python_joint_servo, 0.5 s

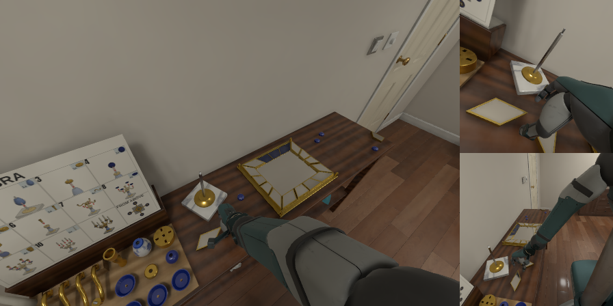R joints -81 22 128 -9 15, 113 492 852, -15 6 -99, 35 94 1, 39, tips 15 10 125, 16 84 126, 7 43 74. Torso joints 561. Base. Head 57 46. Camera -16 241 1514, 38 59 -72, 84 -54 0
arm.servo_j([-1.417, 0.390, 2.232, -0.151, 0.257])
arm.gripper.move(0.039)
arm.move_thumb(0.015, 0.010, 0.125)
arm.move_index(0.016, 0.084, 0.126)
arm.move_middle(0.007, 0.043, 0.074)
torso.move(0.561)
base.move(0.000, 0.000, 0.000)
head.move(1.000, 0.798)

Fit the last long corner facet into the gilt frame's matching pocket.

arm.servo_j([-1.511, 0.404, 2.248, -0.170, 0.213])
arm.move_thumb(0.016, 0.009, 0.125)
arm.move_middle(0.007, 0.043, 0.075)
head.move(0.999, 0.798)
